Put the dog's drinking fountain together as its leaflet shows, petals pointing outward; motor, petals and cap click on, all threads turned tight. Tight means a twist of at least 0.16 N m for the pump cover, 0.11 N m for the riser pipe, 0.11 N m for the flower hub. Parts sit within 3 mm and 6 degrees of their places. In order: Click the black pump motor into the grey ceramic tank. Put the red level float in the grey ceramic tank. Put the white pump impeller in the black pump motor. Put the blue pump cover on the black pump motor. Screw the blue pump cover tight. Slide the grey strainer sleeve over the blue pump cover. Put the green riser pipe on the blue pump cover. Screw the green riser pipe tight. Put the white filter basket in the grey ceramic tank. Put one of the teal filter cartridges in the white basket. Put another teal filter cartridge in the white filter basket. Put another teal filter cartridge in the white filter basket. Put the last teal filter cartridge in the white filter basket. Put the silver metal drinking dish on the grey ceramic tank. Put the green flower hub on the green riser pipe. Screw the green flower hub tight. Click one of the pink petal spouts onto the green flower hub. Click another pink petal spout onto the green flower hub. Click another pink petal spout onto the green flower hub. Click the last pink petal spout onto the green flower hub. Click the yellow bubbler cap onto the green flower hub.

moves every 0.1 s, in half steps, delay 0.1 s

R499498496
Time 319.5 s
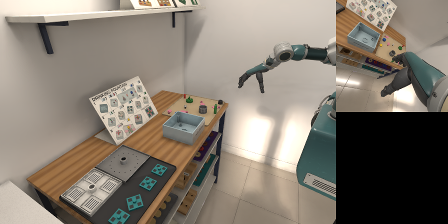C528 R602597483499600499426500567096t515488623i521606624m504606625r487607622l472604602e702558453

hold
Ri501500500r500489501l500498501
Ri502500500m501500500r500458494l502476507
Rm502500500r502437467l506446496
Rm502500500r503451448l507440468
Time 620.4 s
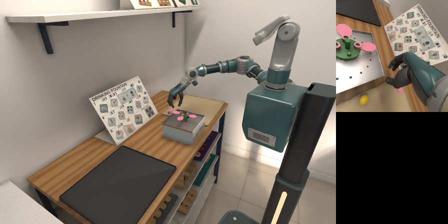C528 R505639525498600500403498475026t515526624i524567625m506567625r490541566l478539560e610581538

R479524544500538500500e483494496
R479524542500538500500e478496495
R477522544500538500500
R477522544502538500500
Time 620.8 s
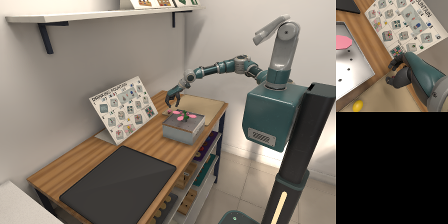C528 R500644535499600499400499503026t515526624i524567625m506567625r490541566l478539560e607579537

R479524544502538500500
R479526544500538500500
R479528544500538500500
R482528537500534500500
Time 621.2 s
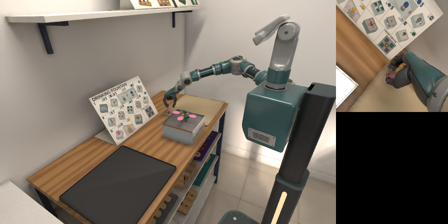C528 R495649545499600499405499531026t515526624i524567625m506567625r490541566l478539560e601580536

R486528528502528500500e467510489
R491520516502518500500e475506491
R497508505
hold
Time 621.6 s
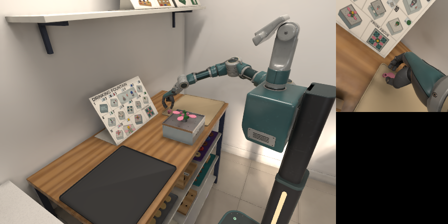C528 R492655551499600499412500547026t515526624i524567625m506567625r490541566l478539560e595582534

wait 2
R499498496
hold
R499498494
hold
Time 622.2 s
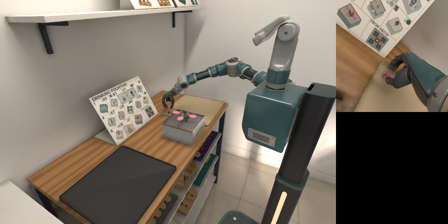C528 R493655551499600499412500547026t515526624i524567625m506567625r490541566l478539560e594582534

hold
hold
R501510498
R503524497
R503530497
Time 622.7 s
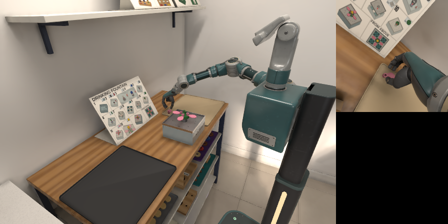C528 R492655551499600499412500547026t515526624i524567625m506567625r490541566l478539560e594582534

R501530496t500503500i500497500m500497500
R501528496500498500500t500505500i500495500m500495500
R501522496t500505500m500495500
R501512498t500505500i500495500m500495500
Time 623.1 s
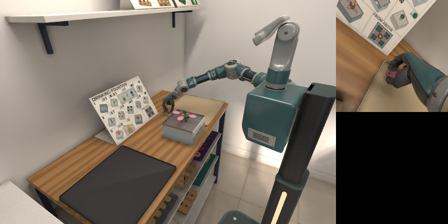C528 R493662550499600499411500546021t515529625i524565625m506565625r490541566l478539560e594586534

Rt500505500i500495500m500495500
Rt500505500i500495500m500495500
Rt499505500i500495500m500495500
Rt499500500i500495500m500500499
